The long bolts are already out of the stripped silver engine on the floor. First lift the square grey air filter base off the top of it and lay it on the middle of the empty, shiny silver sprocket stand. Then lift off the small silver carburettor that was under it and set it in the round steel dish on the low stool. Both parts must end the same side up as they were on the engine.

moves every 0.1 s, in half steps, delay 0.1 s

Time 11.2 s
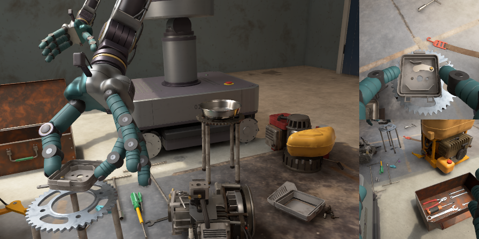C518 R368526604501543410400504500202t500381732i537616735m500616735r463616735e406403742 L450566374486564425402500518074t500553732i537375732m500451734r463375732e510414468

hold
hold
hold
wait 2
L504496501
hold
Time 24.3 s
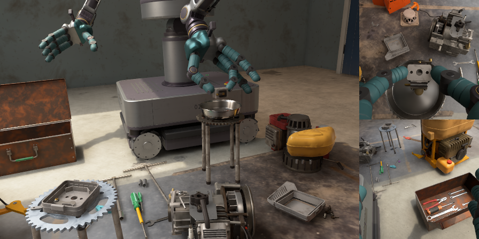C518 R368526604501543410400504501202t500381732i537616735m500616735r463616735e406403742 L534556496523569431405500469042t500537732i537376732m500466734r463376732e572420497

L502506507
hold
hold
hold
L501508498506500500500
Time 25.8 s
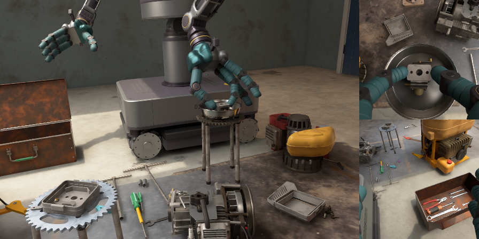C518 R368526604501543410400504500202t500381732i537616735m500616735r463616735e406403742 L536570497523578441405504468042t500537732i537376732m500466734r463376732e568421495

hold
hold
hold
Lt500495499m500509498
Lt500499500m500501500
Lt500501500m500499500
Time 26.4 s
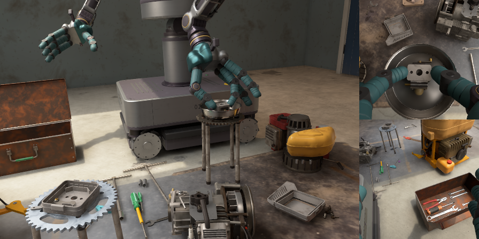C518 R368526604501543410400504500202t500381732i537616735m500616735r463616735e406403742 L536570497523578442405504468043t500537732i537376732m500466735r463376732e568420494

Lt500502500m500499500
Lt500502500m500499500
Lt500503500i500497499m500497500r500497499
Lt500505499i500482491m500495499r500482491
Lt500504500i500478488r500478488
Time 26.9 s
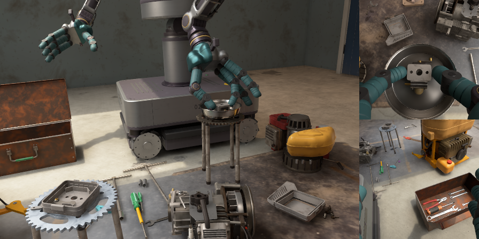C518 R368526604501543410400504500202t500381732i537616735m500616735r463616735e406403742 L536570497523578442405504468050t500540732i537375731m500463735r463375731e568420494

Li500478487r500478487
Li500480486m500499500r500480487
L500494500i500484489r500484489
L500484503i500487490r500487490
L500468506t500506500i500492494m500494500r500492493
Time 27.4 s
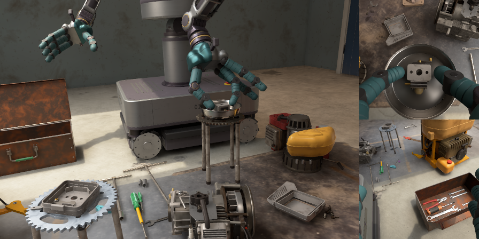C518 R368526604501543410400504500202t500381732i537616735m500616735r463616735e406403742 L536570497523578442405504468056t500543732i537341711m500459734r463342712e568420494

L498450509t500511500m500489500
L495434514t500516500i500498498m500484500
L494426519t500513500
L492422527e518478497
L487420536
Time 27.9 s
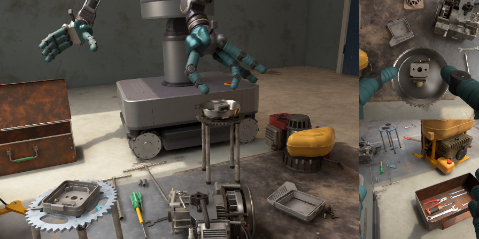C518 R368526604501543410400504500202t500381732i537616735m500616735r463616735e406403742 L534554501522579442405504468086t500558732i537337707m500444734r463336707e572413491

L484422539
L487432536
L491448529
L494466519
L496482510
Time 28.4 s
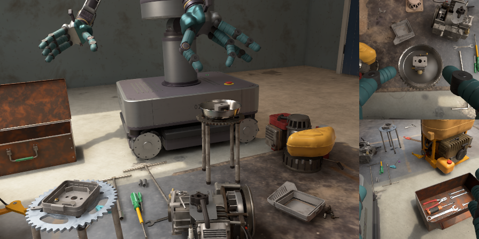C518 R368526604501543410400504500202t500381732i537616735m500616735r463616735e406403742 L531537510522579443405504468089t500560732i537336707m500443734r463336707e575409490

hold
L500498500
hold
hold
hold
hold
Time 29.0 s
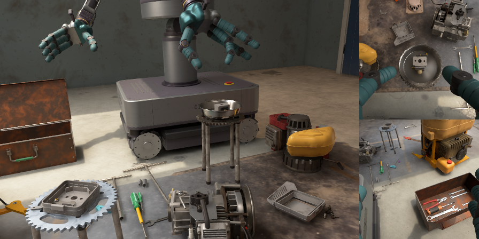C518 R368526604501543410400504500202t500381732i537616735m500616735r463616735e406403742 L530535511523578442405504468089t500560732i537336707m500443734r463336707e575410491

L502500501
hold
hold
hold
hold
hold
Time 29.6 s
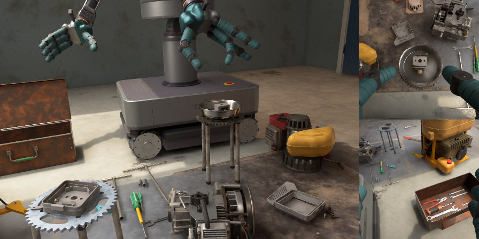C518 R368526604501543410400504500202t500381732i537616735m500616735r463616735e406403742 L530536511523578442405504468089t500560732i537336707m500443734r463336707e574411491

hold
hold
hold
hold
hold
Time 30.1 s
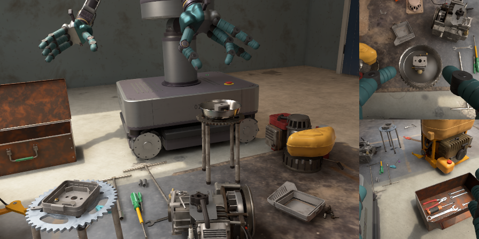C518 R368526604501543410400504500202t500381732i537616735m500616735r463616735e406403742 L530536511523578442405504468089t500560732i537336707m500443734r463336707e574411491

done
